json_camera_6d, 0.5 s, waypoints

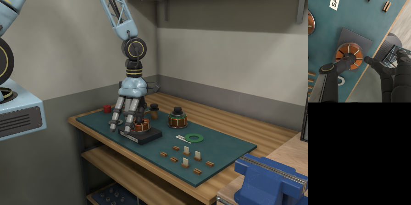R -72 72 1077, 0 96 26, -44 24 -87, 26, tips 0 -26 176, 30 109 169, 0 23 178, -30 109 169. Camera 497, -3 -95 -32
{"arm": {"position": [-0.072, 0.072, 1.077], "rotation": [0.898, 0.113, -0.426, -0.441, 0.240, -0.865], "gripper": 0.026, "thumb": [0.000, -0.026, 0.176], "index": [0.030, 0.109, 0.169], "middle": [0.000, 0.023, 0.178], "ring": [-0.030, 0.109, 0.169]}}

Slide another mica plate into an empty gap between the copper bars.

{"arm": {"position": [-0.061, 0.048, 1.053], "rotation": [0.930, 0.088, -0.358, -0.368, 0.250, -0.896], "gripper": 0.026, "thumb": [0.000, -0.026, 0.176], "index": [0.030, 0.124, 0.157], "middle": [0.000, 0.023, 0.179], "ring": [-0.030, 0.125, 0.157]}}
